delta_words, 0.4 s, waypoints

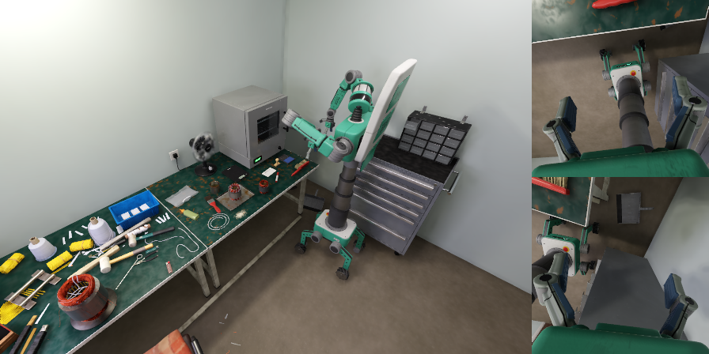R 570 1084 2033, 0 100 -1, 61 1 79, 116. L 367 1082 1677, 0 100 -1, 61 1 79, 116. Base. Camera 1351, 0 61 79, 100 1 0

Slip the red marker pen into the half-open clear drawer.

R up 2 near 3 tipaway 0 L left 1 up 1 near 3 tipaway 0 B491577427
